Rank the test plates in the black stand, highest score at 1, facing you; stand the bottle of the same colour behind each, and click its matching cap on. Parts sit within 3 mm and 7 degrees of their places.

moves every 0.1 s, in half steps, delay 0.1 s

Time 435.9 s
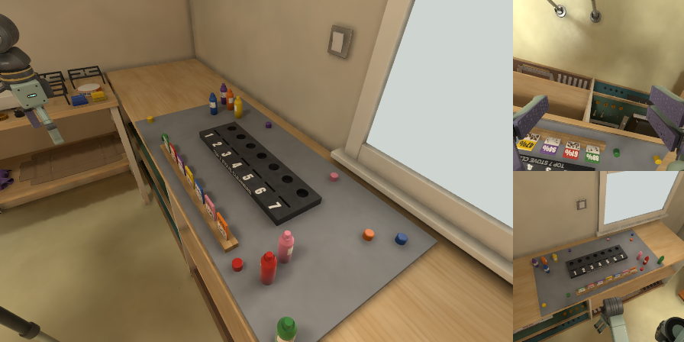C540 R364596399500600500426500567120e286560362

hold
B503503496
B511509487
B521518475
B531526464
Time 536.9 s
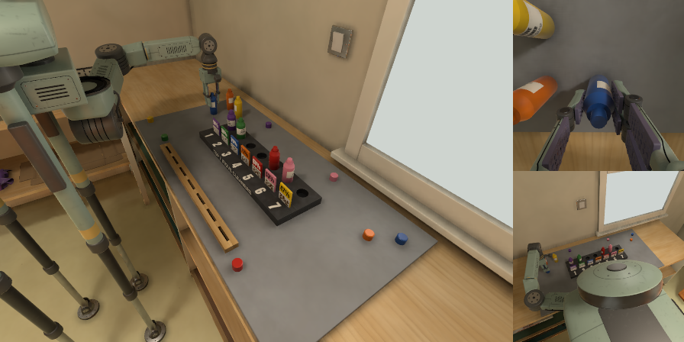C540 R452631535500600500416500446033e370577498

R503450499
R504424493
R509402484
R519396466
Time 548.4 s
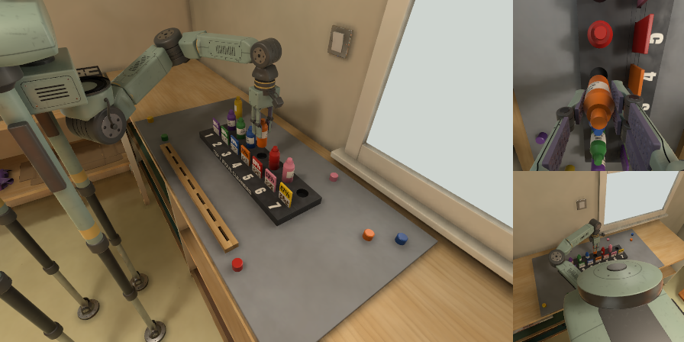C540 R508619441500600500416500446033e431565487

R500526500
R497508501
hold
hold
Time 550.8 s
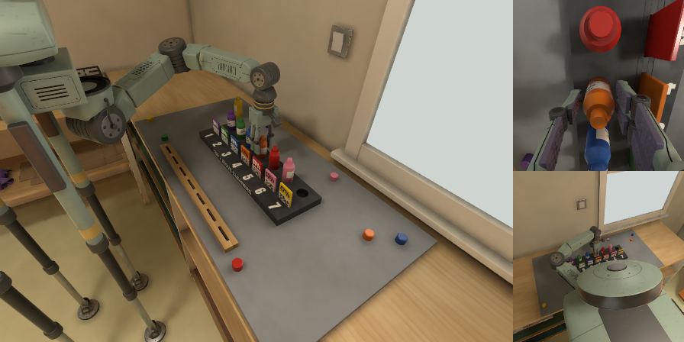C540 R508631441500600500416500446053e431570488

hold
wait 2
R500466500
R500432500
R499426504
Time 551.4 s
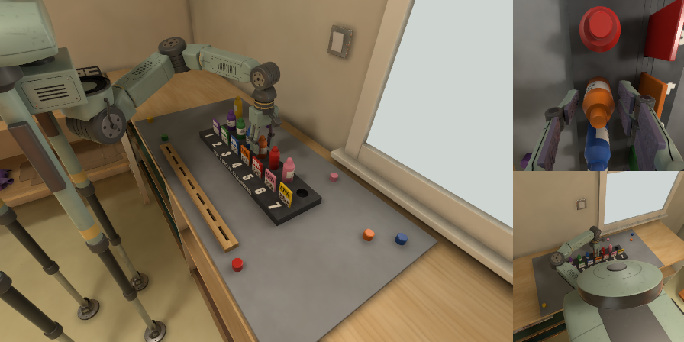C540 R508626441500600500416500446052e431567488

R496442513
R488452542
R479454571
R472468592
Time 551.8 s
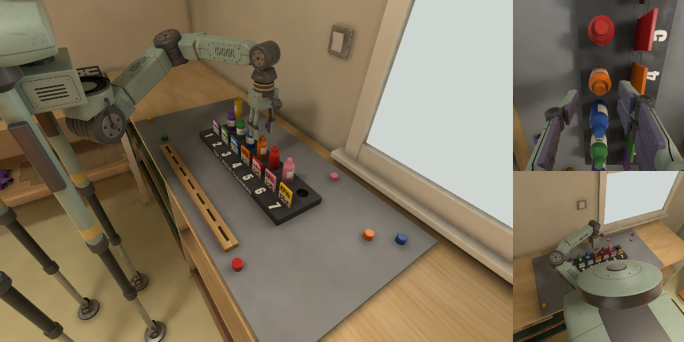C540 R507614447500600500416500446052e425562489

R469488597
R469500603
R469500603
R469502602
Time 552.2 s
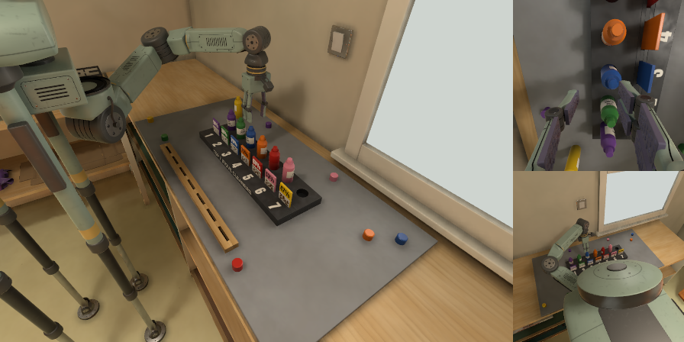C540 R500611468500600500416500446052e413564494

R469502603
R470504600
R470502600
R469502602
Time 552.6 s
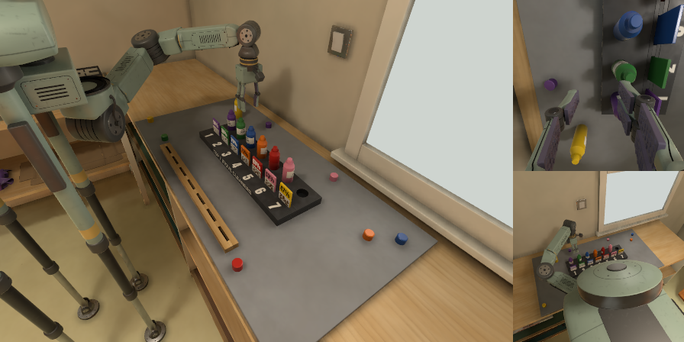C540 R494612489500600500416500446052e404567496

R469502603
R469502602
R470502600
R472506594
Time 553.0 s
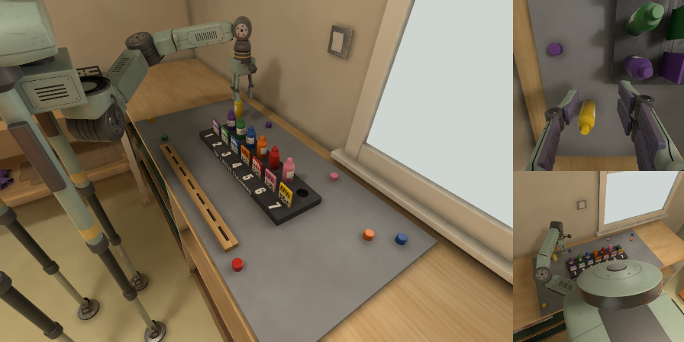C540 R487612510500600500416500446052e399569498

R476510582
R483514560
R487516540
R494510519
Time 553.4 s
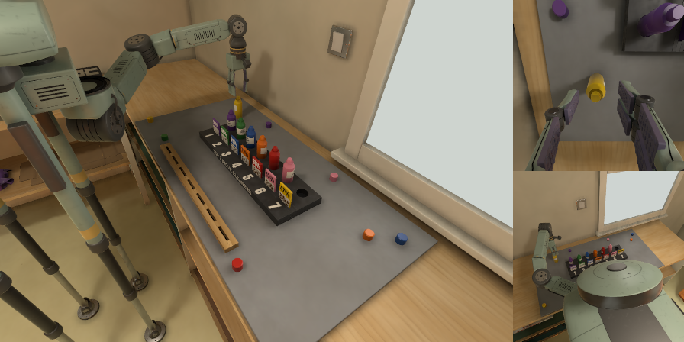C540 R483614526500600500416500446052e398571498

hold
hold
hold
R500524500
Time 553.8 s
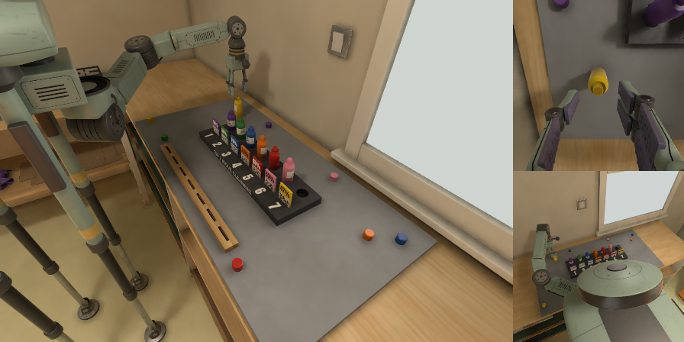C540 R482615527500600500416500446052e398571498

R500548500
R500566500
R500566500
R501554498
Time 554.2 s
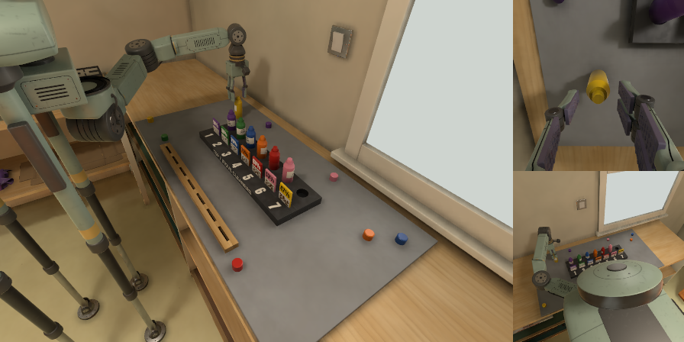C540 R482625527500600500416500446052e397577500

R500542500500500500478
R500522500
R500510500
R500502500
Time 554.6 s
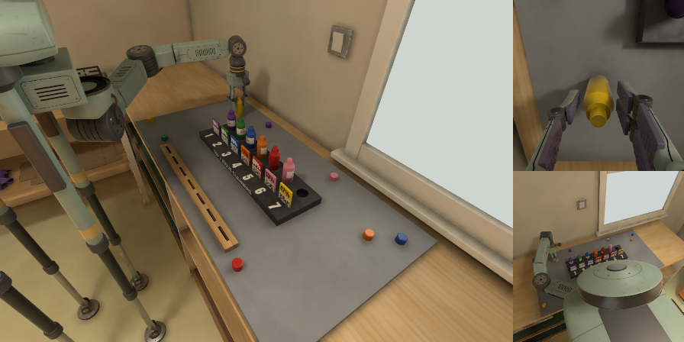C540 R482632527500600500416500446042e396580500

hold
hold
R500492500
R500480500500500500494
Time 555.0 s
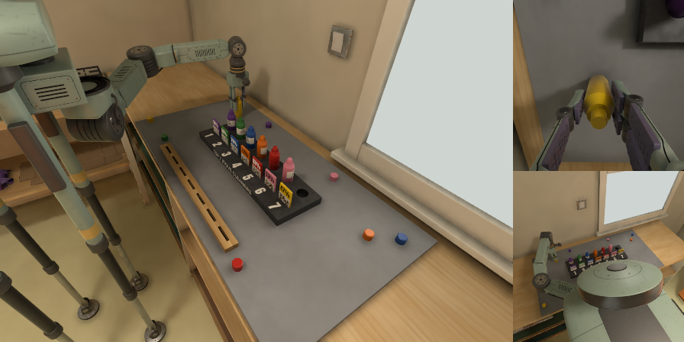C540 R482632527500600500416500446034e396579500

R501464498
R503452490
R514436471
R523424447
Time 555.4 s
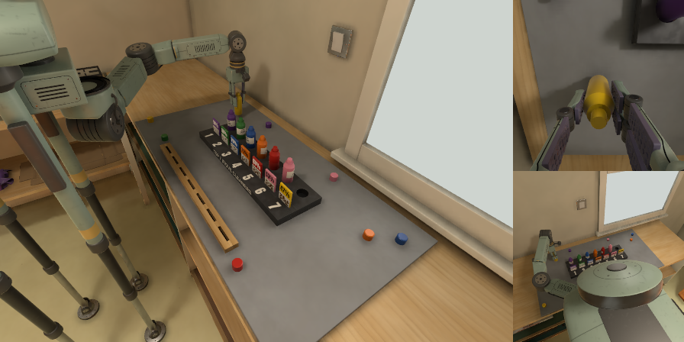C540 R483624526500600500416500446033e397574499

R534436421
R541456406
R543474398
R544480395
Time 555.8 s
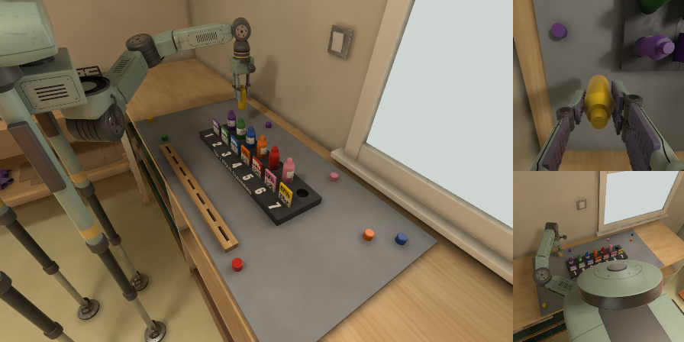C540 R490613509500600501416500446033e403568497

R544482395
R547482393
R547484393
R544484396
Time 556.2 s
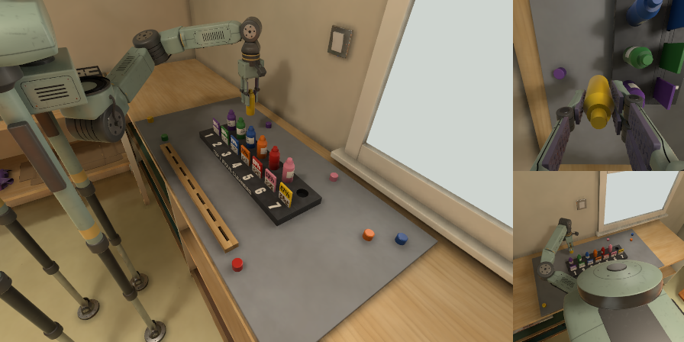C540 R499609487500600501416500446033e412565494

R544482395
R544482396
R544482395
R544484396
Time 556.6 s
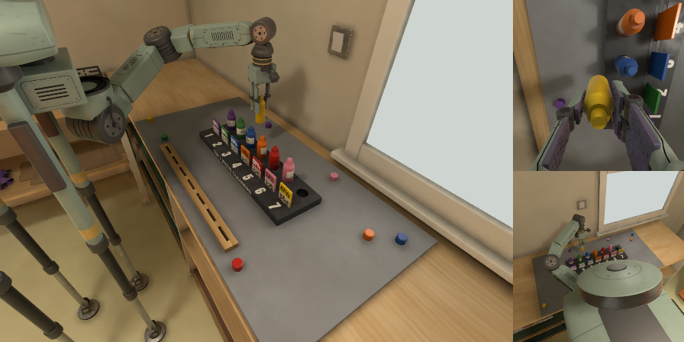C540 R509606465500600501416500446033e425561488

R544484395
R544484396
R544482396
R544482396
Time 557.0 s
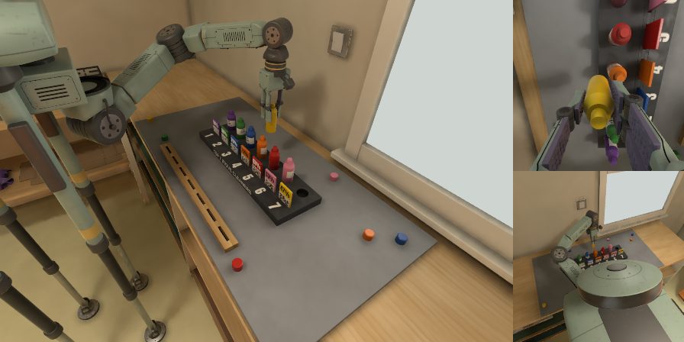C540 R518602443500600500416500446033e439558478

R544482396
R545482393
R544484395
R544486396
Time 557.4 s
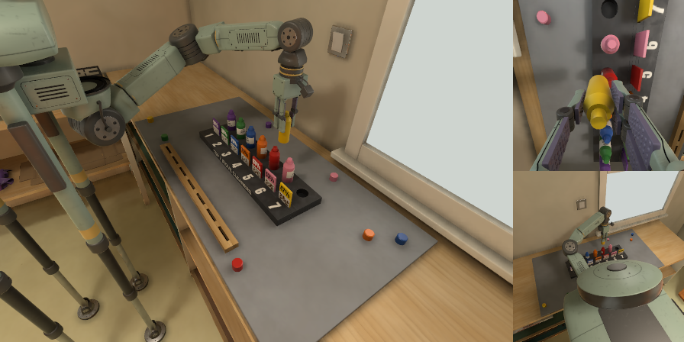C540 R527598421499600500416500446033e453556464

R544498396
R542516402
R534550421
R525580441
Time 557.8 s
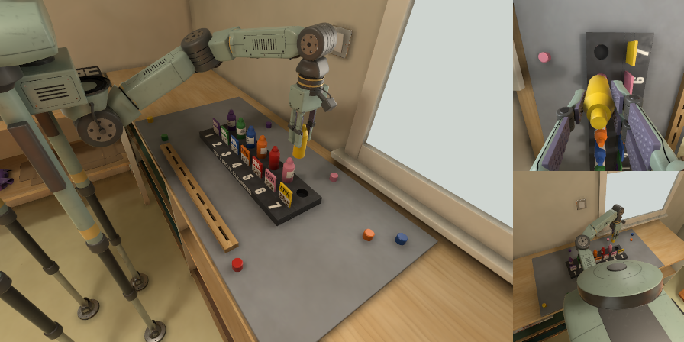C540 R536600400499600500416500446033e464558449

R515598465
R507596483
R502578494
R500552500
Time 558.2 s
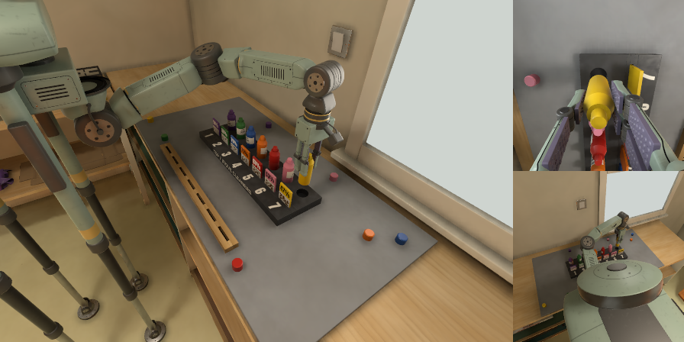C540 R539619393500600500416500446033e468566449

R499526502
hold
hold
hold
